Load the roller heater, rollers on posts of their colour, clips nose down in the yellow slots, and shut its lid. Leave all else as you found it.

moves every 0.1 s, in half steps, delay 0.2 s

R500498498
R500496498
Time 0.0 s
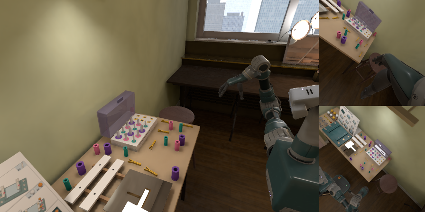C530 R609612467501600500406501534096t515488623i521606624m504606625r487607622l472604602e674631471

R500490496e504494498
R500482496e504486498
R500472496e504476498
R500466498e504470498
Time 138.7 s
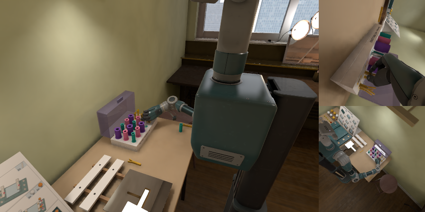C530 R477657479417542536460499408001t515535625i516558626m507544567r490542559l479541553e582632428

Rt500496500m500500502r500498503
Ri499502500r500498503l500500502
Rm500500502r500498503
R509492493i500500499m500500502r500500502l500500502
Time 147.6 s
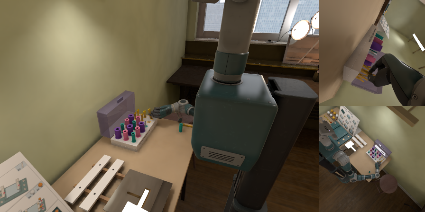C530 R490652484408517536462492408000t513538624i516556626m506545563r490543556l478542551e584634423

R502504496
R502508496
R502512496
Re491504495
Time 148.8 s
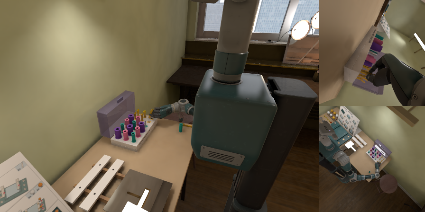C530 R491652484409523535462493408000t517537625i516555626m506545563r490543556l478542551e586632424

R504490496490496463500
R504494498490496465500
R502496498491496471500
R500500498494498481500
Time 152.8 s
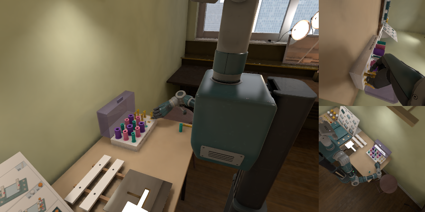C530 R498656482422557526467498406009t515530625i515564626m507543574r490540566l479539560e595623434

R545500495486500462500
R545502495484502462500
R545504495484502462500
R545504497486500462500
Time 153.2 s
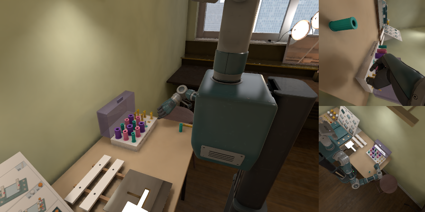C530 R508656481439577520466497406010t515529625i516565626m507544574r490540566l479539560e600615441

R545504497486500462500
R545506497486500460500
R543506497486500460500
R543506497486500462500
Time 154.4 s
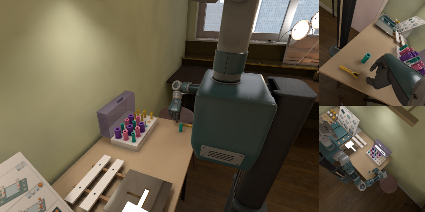C530 R538662479516598491463497407010t515529625i516565626m507544574r490540566l479539560e595596458

R539510492488502464500e469482523
R531510491489500471500e472492515
R521508492492500481500
R511504495497500492500
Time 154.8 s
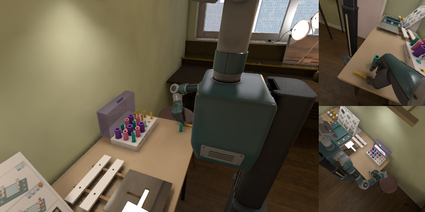C530 R547665477540590482462499407010t515529625i516565626m507544574r490540566l479539560e590592463

R504500496
hold
hold
hold
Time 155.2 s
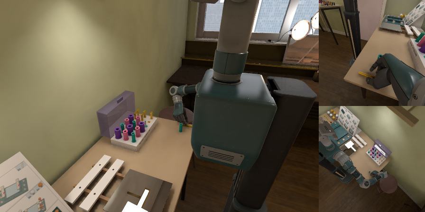C530 R549665477546587480462499407010t515529625i516565626m507544574r490540566l479539560e589592463

R502512496
R503522494500498500500t500504500i500496500
R503524494t500506500i500494500
R502516496i500493500
R502508496t500505500i501493500
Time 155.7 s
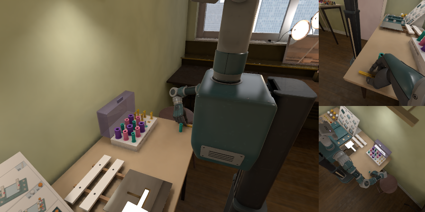C530 R549669476546587480463498407006t515532625i516562626m507544574r490540566l479539560e588595462

R502504496t500505500i501493500
Rt499505500i501493499
Rt500503499i501495498
Rt499507497i501492497m500500498r500500499l500500499
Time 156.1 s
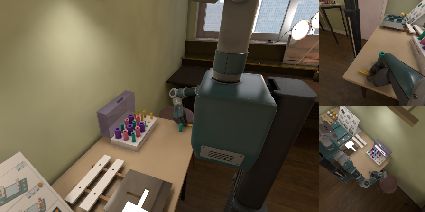C530 R549670476546587481463499407000t516536625i516556627m507544574r490540566l479539560e587595462

Rt500512495i502488495m500500497r500500497l501500497
R502500496i502488495m500500497
R502484496501500506500t500512496i502488496m500500497r500500497l501500497
R499464494505500513500m500500497r500500497
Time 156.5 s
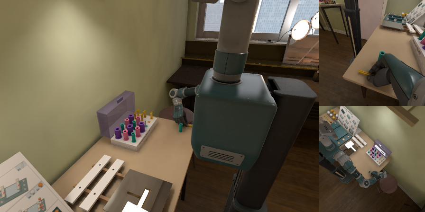C530 R549670476546587481463499407000t516536624i516554626m507544571r490540563l479539557e587595462

R489452493509498523500t500509497i501491497m500500497l500500498
R475452489513498532500t500506499i501494498m500500497r500500497l500500498
R461460490514500536500i501493498m500500497r499501498l500501498
R453468489516500538500
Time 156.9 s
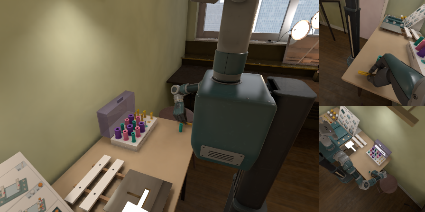C530 R547663476533593486464499407000t515536624i516555626m507544568r491540560l479539555e595587463

R449476490516500538500t501506498i501494498r500502500
R449480490514500538500m500500501r500501500
R449482490514500538500e523524476
R449484490514500538500e521526474
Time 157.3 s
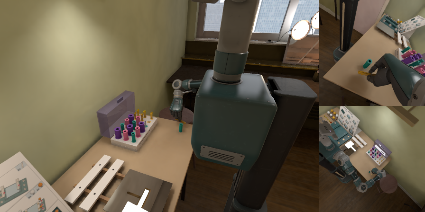C530 R535657475507600496464499407000t515536625i516555626m507544566r490542559l479540553e602587459

R449484492516500538500e517530474
R447486492516500538500e513536471
R447488492516500538500e511538471
R447488492514500540500e507540471
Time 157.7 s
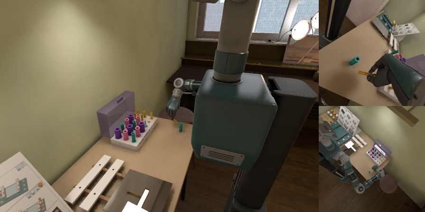C530 R524654474481598507464499407000t515536624i516555626m507544567r490542559l479540553e605593454

R446488494514500540500
R446490494516500538500
R446492494516500538500
R446492494516500538500
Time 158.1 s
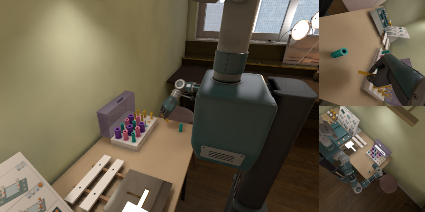C530 R511652473455588517464499407000t515536624i516555626m507544567r490542559l479540553e606601448

R444494496516500538500
R444494496514500538500
R444496498514500538500
R448498500514500536500
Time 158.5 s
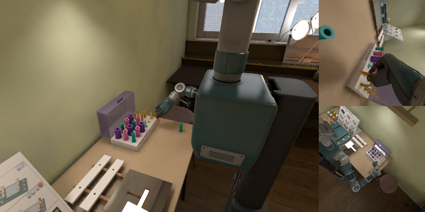C530 R499650473434571525464499407000t515536624i516555626m507544567r490542559l479540553e604611441

R456504501513500532500
R466506500511500525500
R482504500
hold
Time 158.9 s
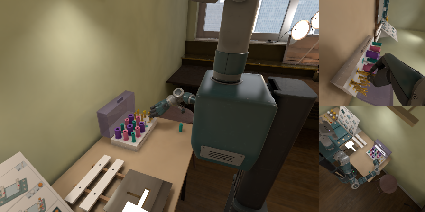C530 R489649474420552531464499407000t515536624i516555626m507544567r490542559l479540553e598620435

hold
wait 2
R502500496494500503500
R507502495489500505500
R506504497
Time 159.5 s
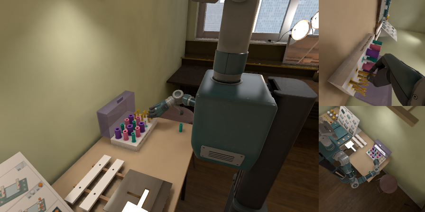C530 R488649474419551531464500407000t515536624i516555626m507544567r490542559l479540553e598621434

R502506498t502506498l500500501
R500510498
R500512498
R500508498
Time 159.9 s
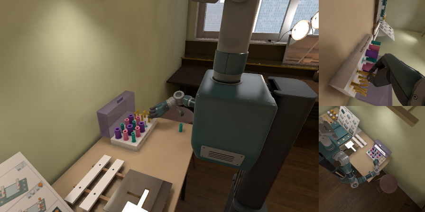C530 R489651474418550529464494407000t516536624i516555626m507544567r490542559l479540554e597622433

hold
hold
hold
R500506496
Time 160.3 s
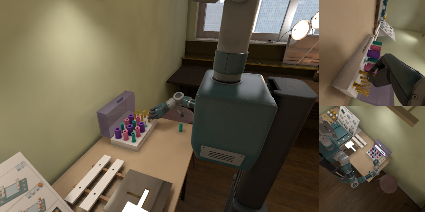C530 R489652474419550529464495407000t516536624i516555626m507544567r490542559l478540554e597623433

R500514496
R500518498
R502518498t501504499i501495499
R502512498t500501500i500498500
R500506498t500499500i500501500
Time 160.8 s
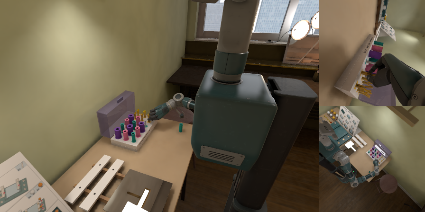C530 R489655474419550529464495407000t516536624i516555626m507544567r490542559l478540554e596624432

R500502498t500499500
Rt500498500i500502500
Rt500498500i499503500
Rt500495500i499506500m500500501r500500501l500500501
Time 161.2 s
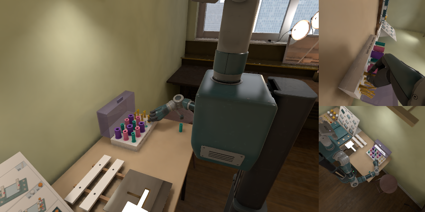C530 R489657474419550529464495407001t516534624i516557626m507544567r490542559l478540554e596624431

Rt499497500i499506499m500499503r500498503l500500502
Rt500499500i500504499m500499505r500499505l500500503
Rt500501500m500500505r500499505l500500502
Rt500501500m500500502r500500502l500500502
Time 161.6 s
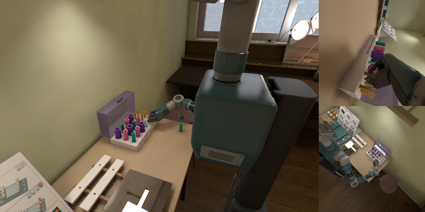C530 R489657474419550529464495407007t516530624i515562626m507543569r490540561l478540556e596624431

Rm500500502r500500502
hold
R505496494498500500500i500499500e508494505
R523484489498502498500l501499501
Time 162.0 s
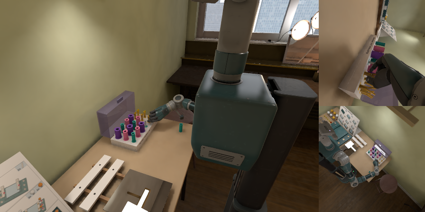C530 R489657474419550529464495407007t516531624i516563625m507543573r490540565l478540558e596624431

R548476481495506491500t499496500i499504500
R571476478490510481500t499491500i499508500
R585484477487514470500
R591490478486516466500t500495500l500500501
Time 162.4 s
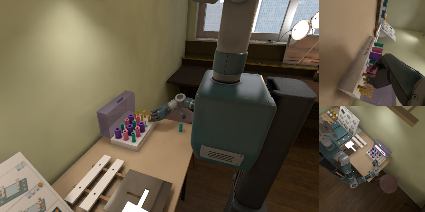C530 R496654471422554530461493408010t515529625i515565625m507543574r490540566l479539559e605620430

R593492478484516466500i500502500
R591494478483516468500e564442487
R591496480483518468500
R589498478484518466500e547454477
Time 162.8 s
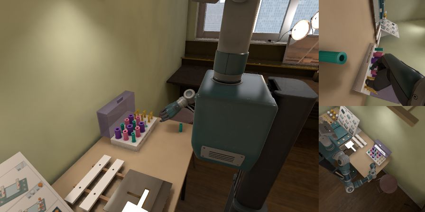C530 R515652468440574530450494414019t515523625i515571625m507543574r490540566l479539560e619609427

R585500479485516468500e530484463
R571506480487514472500e515506459
R550508486490510481500e504516468
R523506493495504489500e500510486
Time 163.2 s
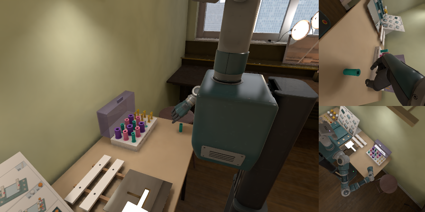C530 R534652464461588528439498421020t515522625i515571625m507543574r490540566l479539560e627604420

R506502497498502496500
hold
hold
hold
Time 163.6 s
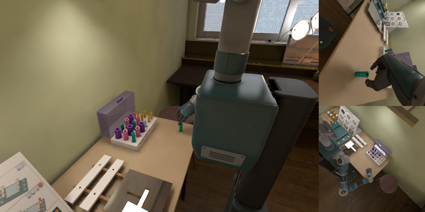C530 R540654462468591526436499423020t515522625i515571625m507543574r490540566l479539560e627605418

hold
R496500500
hold
R496500500
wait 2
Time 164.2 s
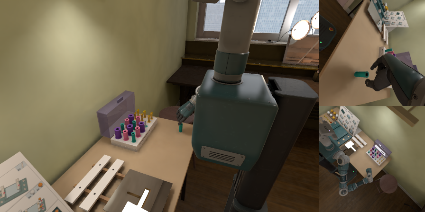C530 R539654462468591526436499423020t515522625i515571625m507543574r490540566l479539560e627605418

R498514498
R498526498t500504500i500497500
R498530498t500506500i500495500
R498524498t500506500i500495500
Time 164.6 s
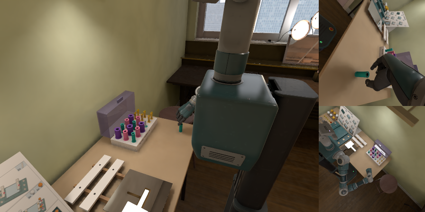C530 R539656462468591526436499423019t515523625i515570625m507543574r490540566l479539560e626606418

R500514500t500505500i500495500
R500506500t500505500i500495500
Rt500504500i500495500
R498500498t500501499i500498499
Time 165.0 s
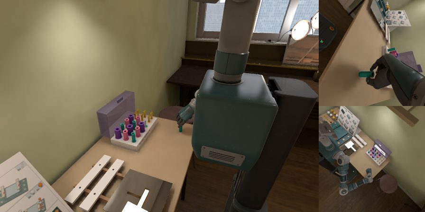C530 R539660462468591526436499423009t515530625i515565626m507543574r490540566l479539560e626607417

Rt501505498i501494498r500500499l500500499
Rt501510497i501491497m500500497r500500497l500500497
R496498500t501512497i502490497l501500497
R484484500500502500500m500500497r500500497
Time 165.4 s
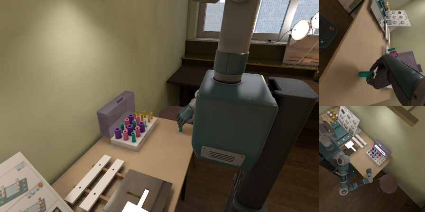C530 R539660462468591526436499423007t515531624i515563625m507543573r490540565l478539559e626607417

R468470500500508498500m500500497r500500497l501501498
R441464503500518498500i501490497m500500497l501500498
R419466503500526500500t501507498i500493498m500500497r500500497l500500498
R405464501500530500500t501504499i500496499m500500497l500500498
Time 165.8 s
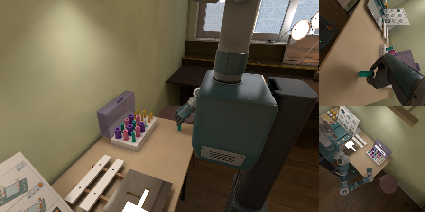C530 R533655463471592527432500427007t515531624i516563625m507543569r490540561l479540555e624607420

R402462497500530500500t501505499r500501498
R402460495502532500500t501507499i501495499m500501498l500501499
R402460493502532502500t501508498i501493498l500501499e439528543
R402458491500532502500t501509498i501492498m500501498r499501498l500501498e429530544
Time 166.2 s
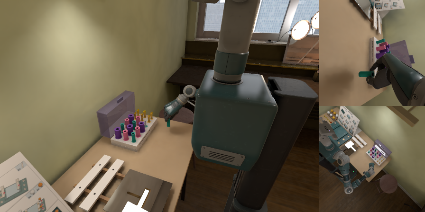C530 R514648463477592533418500443008t515531624i515563625m507544566r490541559l479540553e615611430

R404458491500532502500t501507498i501493498e418530545
R404460493500532500500t501508498i501492498m500500498e410528546
R408466494500530502500t501507498i501493498r500501499e405528538
R422476495500526502500t501506498i501494498
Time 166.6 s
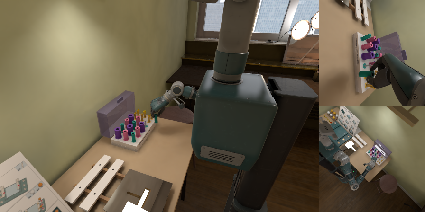C530 R495640462485592537407500462008t515531624i515563625m507545564r490541557l478541552e599617439

R442490497500520502500t501505499i501495499m499500501r500501500
R468496498t501505499i501496499m499500502r500500501l500500501
Ri500496499m500500503r500500502
Rl501499502
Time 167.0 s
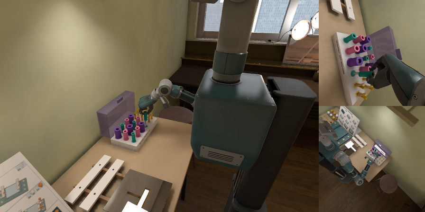C530 R482637462490592538403500475008t515531624i516563625m506544564r490542557l478541552e584621443

hold
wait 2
R502500496
hold
hold
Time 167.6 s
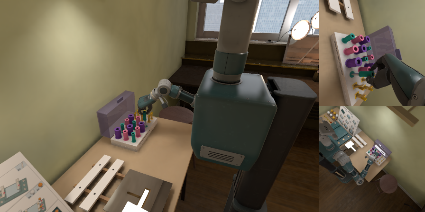C530 R482637462489592539403499475008t515531624i515564625m507544566r490542559l479540554e585621443

hold
R504502498
R504506498
R504514498
